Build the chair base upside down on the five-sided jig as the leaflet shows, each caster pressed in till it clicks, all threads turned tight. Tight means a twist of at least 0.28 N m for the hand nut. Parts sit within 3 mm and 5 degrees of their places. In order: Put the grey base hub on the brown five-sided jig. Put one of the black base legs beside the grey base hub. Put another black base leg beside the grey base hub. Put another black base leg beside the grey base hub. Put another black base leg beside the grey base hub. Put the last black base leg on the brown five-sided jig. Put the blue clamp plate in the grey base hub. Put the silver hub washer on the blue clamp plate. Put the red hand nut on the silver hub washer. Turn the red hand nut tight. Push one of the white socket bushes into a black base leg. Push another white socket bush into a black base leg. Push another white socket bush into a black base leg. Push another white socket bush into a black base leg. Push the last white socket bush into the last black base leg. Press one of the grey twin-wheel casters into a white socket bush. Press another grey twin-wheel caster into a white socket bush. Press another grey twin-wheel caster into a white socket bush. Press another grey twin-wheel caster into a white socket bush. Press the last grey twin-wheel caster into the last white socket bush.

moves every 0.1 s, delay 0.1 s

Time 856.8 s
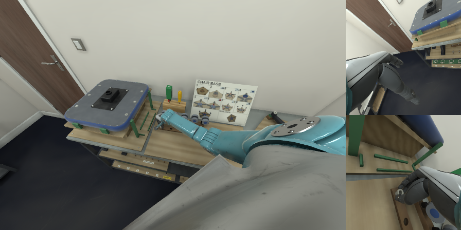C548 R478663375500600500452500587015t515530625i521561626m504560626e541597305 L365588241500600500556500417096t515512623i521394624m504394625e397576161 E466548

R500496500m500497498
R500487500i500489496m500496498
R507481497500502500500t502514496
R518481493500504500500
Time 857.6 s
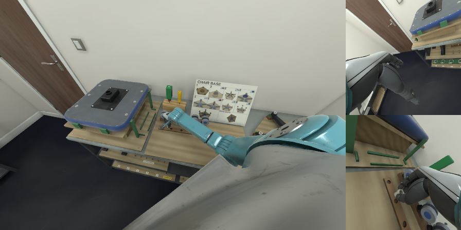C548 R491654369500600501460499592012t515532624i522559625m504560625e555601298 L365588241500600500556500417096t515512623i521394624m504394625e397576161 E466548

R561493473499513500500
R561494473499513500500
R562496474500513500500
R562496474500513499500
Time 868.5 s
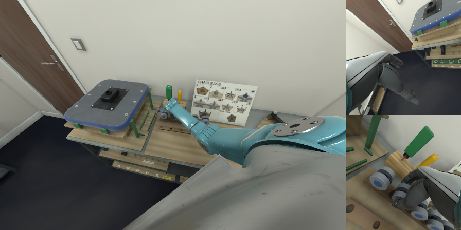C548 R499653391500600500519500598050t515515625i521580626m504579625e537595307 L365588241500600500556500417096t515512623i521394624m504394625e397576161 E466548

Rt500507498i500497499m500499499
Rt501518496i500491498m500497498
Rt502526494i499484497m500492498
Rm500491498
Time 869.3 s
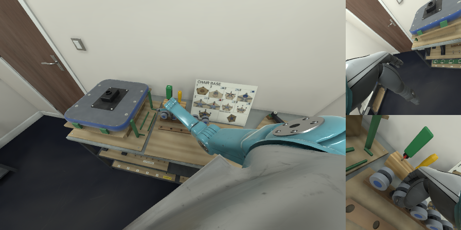C548 R499652391500600500519500598040t516520624i520575625m504575625e537595307 L365588241500600500556500417096t515512623i521394624m504394625e397576161 E466548

R502475499
R506466497
R513458493500500500500
R526456485
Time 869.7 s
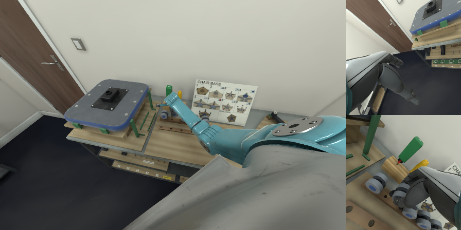C548 R501641391500600500519500598040t516520624i520575625m504575625e539596307 L365588241500600500556500417096t515512623i521394624m504394625e397576161 E466548

R539460477
R549468472e543509484
R553476470e547507481
R556483468
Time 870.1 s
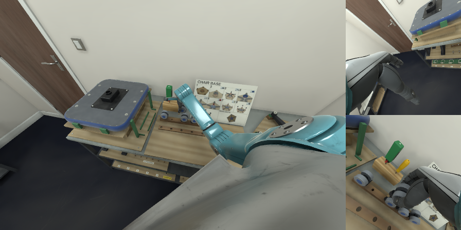C548 R512626384499600500519500598040t516520624i520575625m504575625e553599302 L365588241500600500556500417096t515512623i521394624m504394625e397576161 E466548

R557488467
R557492467499501499500t501526493
R557495467
R558497467
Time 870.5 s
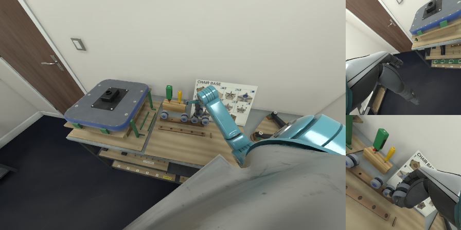C548 R539618368500600500519500598040t516520624i520575625m504575625e572601290 L365588241500600500556500417096t515512623i521394624m504394625e397576161 E466548

R558499467
R558500466499500499500
R557502466
R557503467
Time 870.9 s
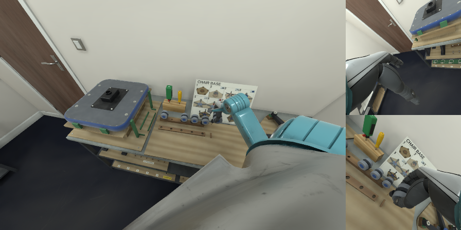C548 R563618354500600500519500598040t515520624i520575625m504575625e587598270 L364588241500600500556500417096t515512623i521394624m504394625e397576161 E466548

R557504467500500499500
R557505467
R557506467
R557507467499501499500
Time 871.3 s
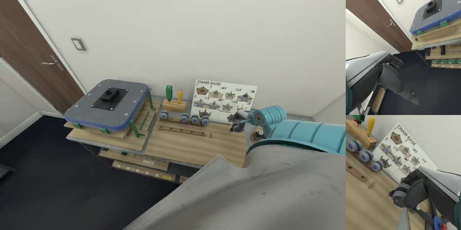C548 R587619340501600500519500598040t515520624i520575625m504575625e594591247 L365588241500600500556500417096t515512623i521394624m504394625e397576161 E466548

R557508467
R556508467500500498500
R556508467
R556509467
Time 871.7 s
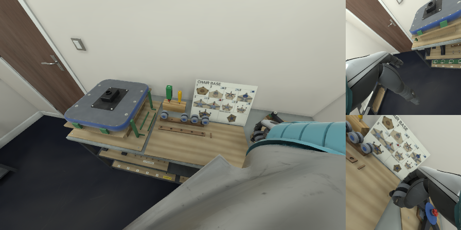C548 R608622327501600499519501598040t515520624i520575625m504575625e596582231 L365588241500600500556500417096t515512623i521394624m504394625e397576161 E466548

R557510467499501499500
R557510467e500496495
R556511468e500501501
R554512468e505497504
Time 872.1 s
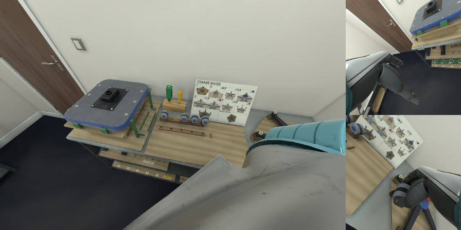C548 R636626311503600499520501598040t515520624i520575625m504575625e598575225 L365588241500600500556500417096t515512623i521394624m504394625e397576161 E466548

R556511468e510495509
R556512467e510503517
R552512469t500526493m501490497e512503522
R541510475499500499500
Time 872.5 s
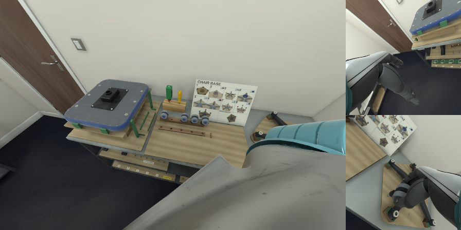C548 R656631299502600499520500598040t515520624i520575625m504575625e601575230 L364588241500600500556500417096t515512623i521394624m504394625e397576161 E466548

R530507482
R516504490
hold
R501500500
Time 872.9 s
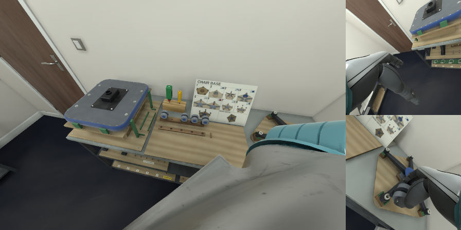C548 R672635290503600499520500598040t514520624i521575625m504575625e606574237 L364588241500600500556500417096t515512623i521394624m504394625e396576161 E466548

R500500500
R500500500500500499500
R500502501500500498500
R499503502500500498500
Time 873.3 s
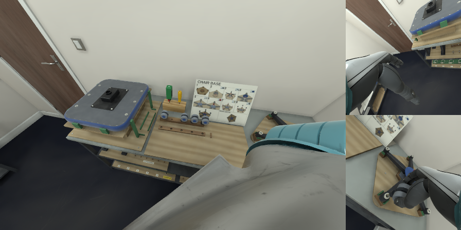C548 R673635290504600499520501598040t514520624i521575625m504575625e606574237 L365588241500600500556500417096t515512623i521394624m504394625e397576161 E466548

R499503501t503526493i500484497
R500504500
R500507500
R500508501
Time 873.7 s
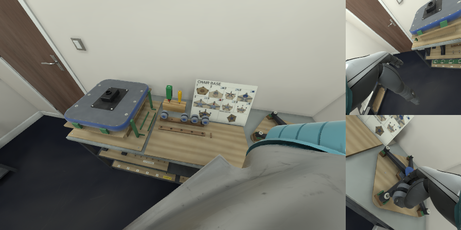C548 R673636290505600499520500598040t514520624i521575625m504575625e606575237 L365588241500600500556500417096t515512623i521394624m504394625e397576161 E466548

R500505501
R500502500
hold
hold
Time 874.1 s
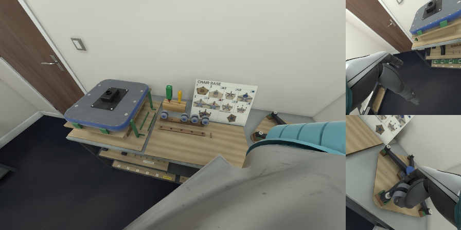C548 R673639290505600499520500598040t515520624i521575625m504575625e605576238 L365588241500600500556500417096t515512623i521394624m504394625e397576161 E466548

R500504500t503531490i499480495m500488496
R500508500t506547480i499469490m500482494
R500509500t507551475i499465487m500480492
R500509500t507552474i499463486m500478492
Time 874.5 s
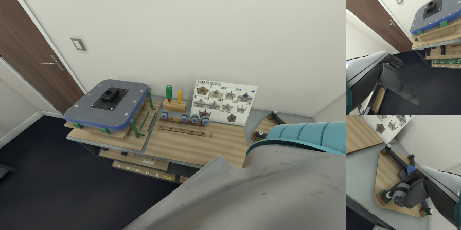C548 R673641290505600499520500598039t515521624i521575625m504575625e605576239 L365588241500600500556500417096t515512623i521394624m504394625e397576161 E466548

R500508500
R500509500t507553473i498464486
R501513500
R500516499
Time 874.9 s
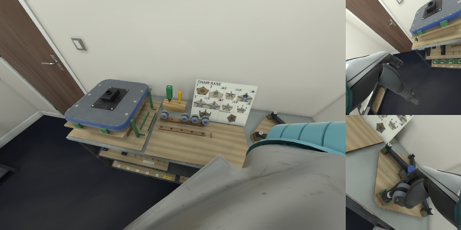C548 R673642291506600499520500598039t515520624i523574625m504575625e606577241 L365588241500600500556500417096t515512623i521394624m504394625e397576161 E466548

R499517499m501480493
R499517499
R499513499
R499509499
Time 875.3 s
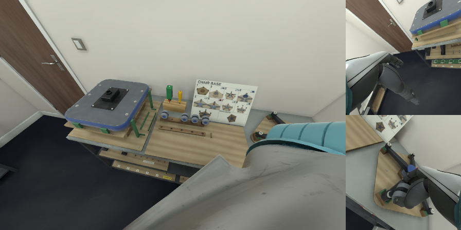C548 R674643291506600499520500598039t516519624i525573625m505574624e607577242 L365588241500600500556500417096t515512623i521394624m504394625e398576161 E466548

R499505499
R498501499
R498500499500499500500
R499498499
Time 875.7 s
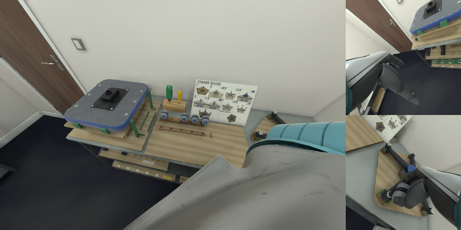C548 R673642290506600498520500598039t516520624i525573625m505574625e605577240 L365588241500600500556500417096t515512623i521394624m504394625e397576161 E466548

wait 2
Rt503538486i496476493m499486496
Rt500510498i499494499m500497499
Rt500499500i500501500m500501500
R499499500t500499500i501501500m500501500
R499499500t500498500i501501500m500501500
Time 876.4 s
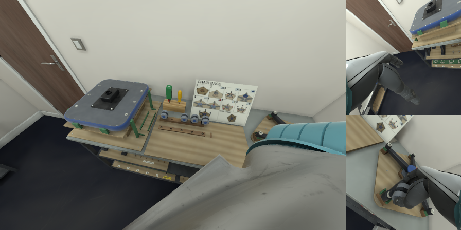C548 R673642290506600499520500598042t516518624i524575625m506576625e605577239 L364588241500600500556500417096t515512623i521394624m504394625e396576161 E466548

Rt500498500i501502500m500502500
Rt500493500i500506500m500507500
Rt500492500i498510500m499510500
Rt500495500i497507500m499506500
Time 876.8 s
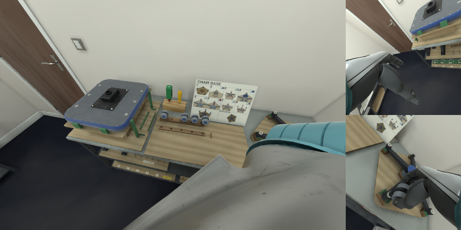C548 R673642290506600499520500598049t516515625i525578625m505579625e605577239 L365588241500600500556500417096t515512623i521394624m504394625e397576161 E466548

Rt500499500i497502500m499501500
R500496500i498497500m499497500
R500486500
R499476501
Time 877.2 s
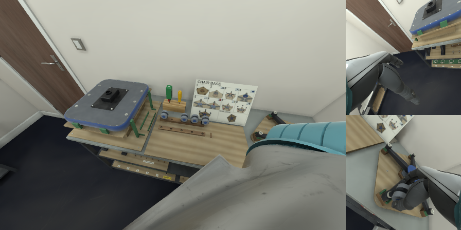C548 R673641290506600499520500598058t516510624i522584625m504584625e605577239 L365588241500600500556500417096t515512623i521394624m504394625e397576161 E466548

R498474503
R494477509
R485483523t500501500
R474489537e494509501
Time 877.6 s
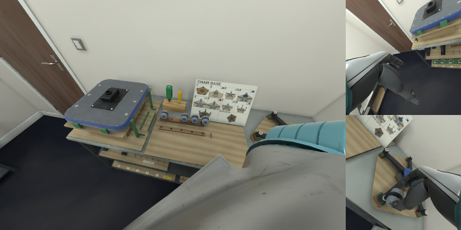C548 R672633291506600498520500598057t516511625i522582626m504583625e606573235 L365588241500600500556500417096t515512623i521394624m504394625e397576161 E466548

R466493546e492516508
R460495549500500501500e493516510
R456497548
R454499546
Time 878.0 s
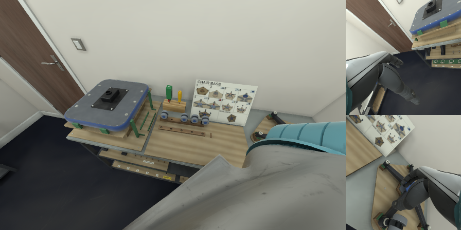C548 R658628310506600498520501598056t516511624i522582626m504583625e603578237 L365588241500600500556500417096t515512623i521394624m504394625e397576161 E466548

R452500544501500501500
R450501542
R447501540
R446501538
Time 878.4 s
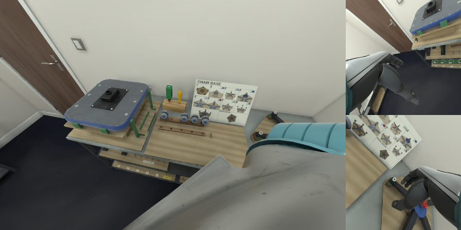C548 R638628329505600498520501598056t516511624i522582626m504583625e600584242 L365588241500600500556500417096t515512623i521394624m504394625e397576161 E466548

R445502535500499501500e493513520
R445503533e492513522
R444503532
R443503532501500501500
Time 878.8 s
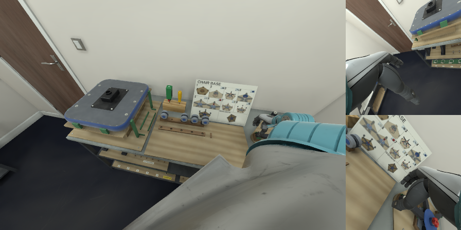C548 R615629344504600498519501598056t516511624i522582626m504583625e597590251 L365588241500600500556500417096t515512623i521394624m504394625e397576161 E466548

R443504532
R443505532
R443504531500499501500
R443504531
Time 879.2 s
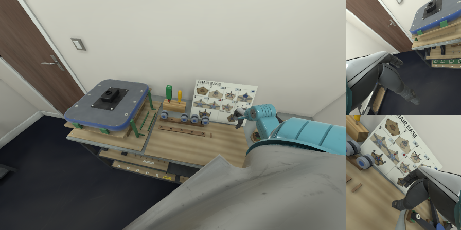C548 R590630358504600499519500598056t516511624i522582626m504583625e590597264 L365588241500600500556500417096t515512623i521394624m504394625e397576161 E466548

R443505531
R443505531500500501500
R442505530
R442505530
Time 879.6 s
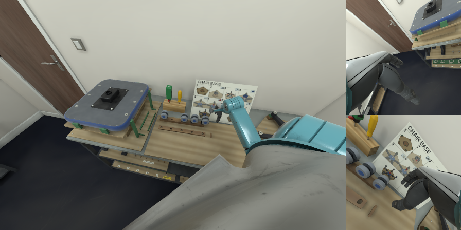C548 R566632371503600499519501598056t516511624i522582626m504583625e578602279 L365588241500600500556500417096t515512623i521394624m504394625e397576161 E466548

R442505529501499501500
R442505529
R441506527
R440506526
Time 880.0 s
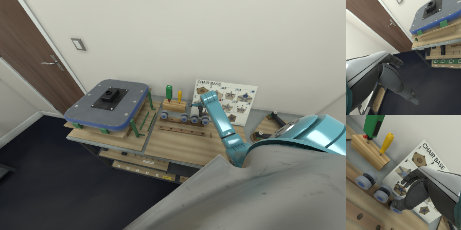C548 R541634384502600499518500598056t516511624i522582626m504583625e562602294 L365588241500600500556500417096t515512623i521394624m504394625e397576161 E466548

R439506523
R438506519500500501500
R437506515e462483522
R436505510501499501500e471479524
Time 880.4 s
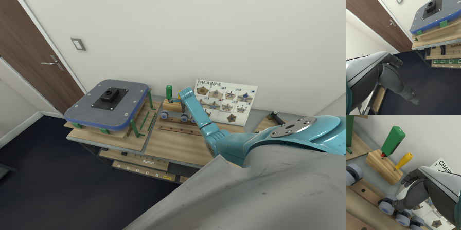C548 R515637394502600499518501598056t516511624i522582626m504583625e543598305 L365588241500600500556500417096t515512623i521394624m504394625e397576161 E466548

R437506504e473477521
R443506500
R455505496500500501500
R468503494
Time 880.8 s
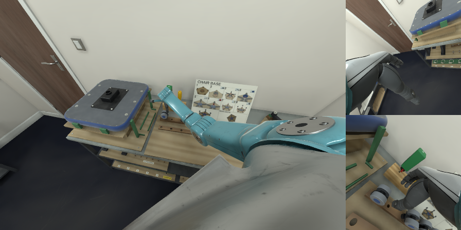C548 R489639396502600500518500598056t516511624i522582626m504583625e529588314 L364588241500600500556500417096t515512623i521394624m504394625e397576161 E466548

R484502496
hold
hold
hold
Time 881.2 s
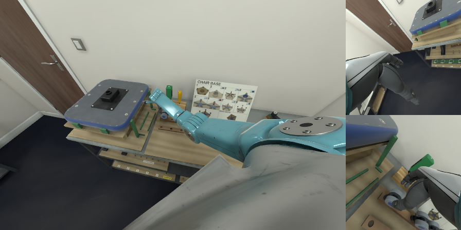C548 R480640395501600500518500598056t516511624i522582626m504583625e522585314 L365588241500600500556500417096t515512623i521394624m504394625e397576161 E466548

R501508500500500501500
R502516500
R501521500500500501500
R500522500
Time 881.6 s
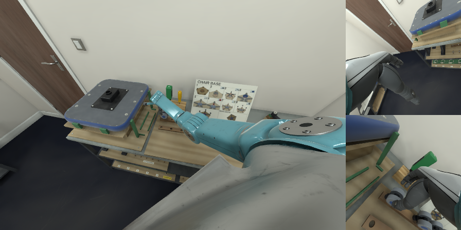C548 R481645395500600500518500598056t516511624i522582626m504583625e522585314 L365588241500600500556500417096t515512623i521394624m504394625e397576161 E466548

R499521500
R500518500
R500511500
hold
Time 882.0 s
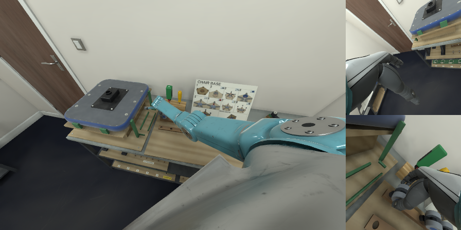C548 R481653395500600500518500598056t516511624i522582626m504583625e520583315 L365588241500600500556500417096t515512623i521394624m504394625e397576161 E466548

hold
hold
Rt500505500i500494500m500494500
Rt500511500i500489500m500489500
Rt499512500i500488500m500488500
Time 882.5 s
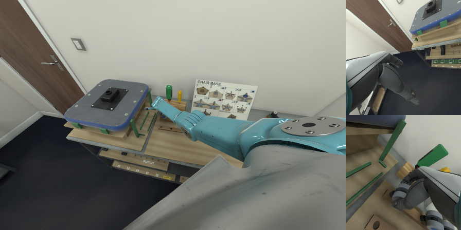C548 R481653395499600500518500598051t516514625i522579626m504580625e520583315 L365588241500600500556500417096t515512623i521394624m504394625e397576161 E466548

Rt500503500i499498500m500499500
Rt500511498i499494499m500499499
Rt501522495i499488497m501496498
Rt502525493i500484496m501492497
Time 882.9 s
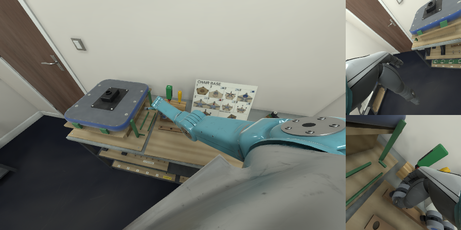C548 R481653395499600500518500598042t516518625i521575626m504576625e520583315 L365588241500600500556500417096t515512623i521394624m504394625e397576161 E466548

hold
R500495500t502526493i499481495m500489497
R500487500
R500479500
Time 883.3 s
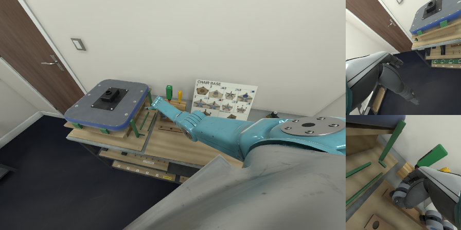C548 R481652395499600500518500598040t516519624i521574625m504575625e520583315 L365588241500600500556500417096t515512623i521394624m504394625e397576161 E466548

R500475500
R506471499
R517464497e525512499
R533463493e540515499
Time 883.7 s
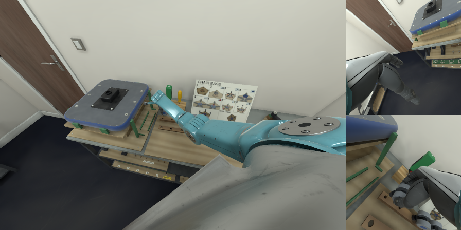C548 R483641394499600500518500598040t516519624i521574625m504574625e524587313 L365588241500600500556500417096t515512623i521394624m504394625e397576161 E466548

R547468488e549517495
R558475485
R564481484499500499500
R566487484
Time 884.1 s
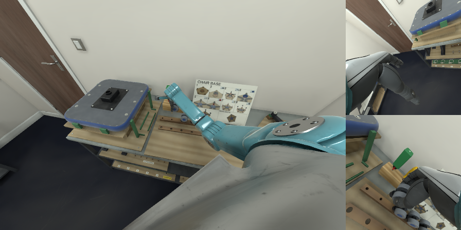C548 R503628389499600500517500598040t516519624i521574625m504574625e543594310 L364588241500600500556500417096t515512623i521394624m504394625e397576161 E466548

R566491484
R567494484
R567496484499501499500
R567498484
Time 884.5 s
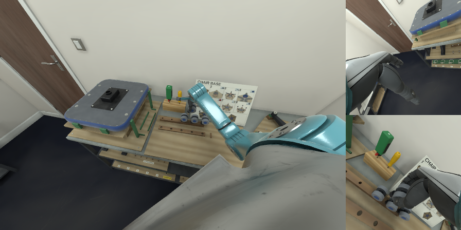C548 R528625383500600500517500598040t516519624i521574625m504574625e566597302 L365588241500600500556500417096t515512623i521394624m504394625e397576161 E466548

R566499484
R566501484
R566502484
R566503483500501499500
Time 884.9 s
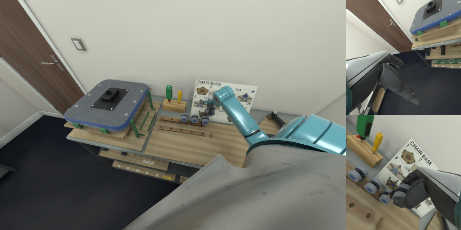C548 R559624375500600499518501598040t516519624i521574625m504574625e585595290 L365588241500600500556500417096t515512623i521394624m504394625e397576161 E466548

R566503483
R566504483
R566505484
R566506484
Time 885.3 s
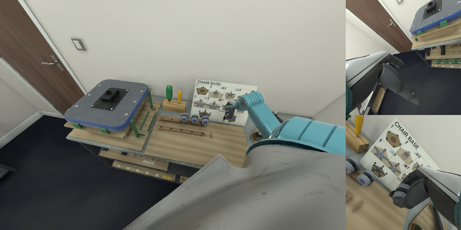C548 R587626368500600499518501598040t516519624i521574625m504574625e598590276 L365588241500600500556500417096t515512623i521394624m504394625e397576161 E466548

R565507484500500499500
R565508483499500498500
R565508484
R565509484500501499500
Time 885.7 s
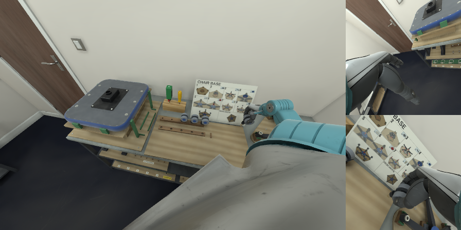C548 R612629362501600499518501598040t516519624i521574625m504574625e604585266 L365588241500600500556500417096t515512623i521394624m504394625e397576161 E466548

R564510484
R556511486
R543510489
R527507493
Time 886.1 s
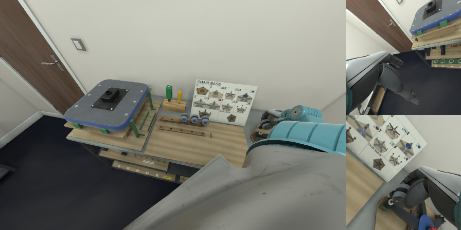C548 R640633355501600499519501598040t516519624i521574625m504574625e609579265 L364588241500600500556500417096t515512623i521394624m504394625e397576161 E466548

R512503497
hold
hold
hold
